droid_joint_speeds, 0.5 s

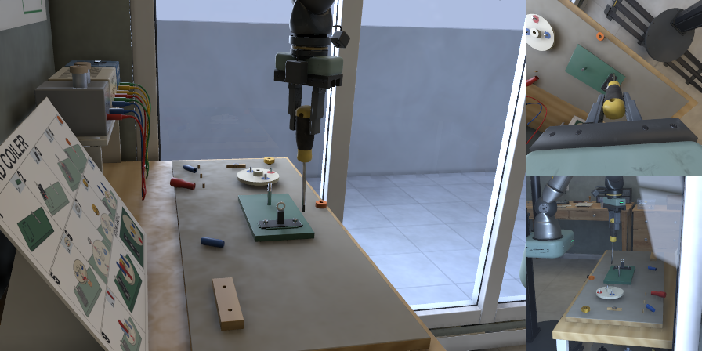R joints -5 30 -55 100 27 64 -97, 444 -290 222, 0 0 -100, -63 77 0, 32. Torso joints 463. Base. Camera 702 558 429, -20 -92 -32, -98 20 3

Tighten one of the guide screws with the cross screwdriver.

[0.27, -0.14, 0.41, 0.00, -0.24, -0.07, -1.64, 0.79, -0.001, 0.000, 0.000, 0.000]
